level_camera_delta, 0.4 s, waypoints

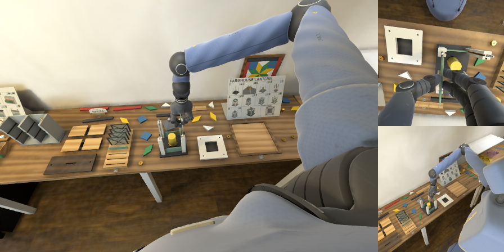R -42 672 578, -3 100 7, -99 -2 -14, 0, tips 0 -9 175, 15 11 177, -15 11 178. Base. Camera 904, 0 77 64, 100 0 0

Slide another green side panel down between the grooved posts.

R501509499499501500500t500515493i500485494m500484493 B500500500
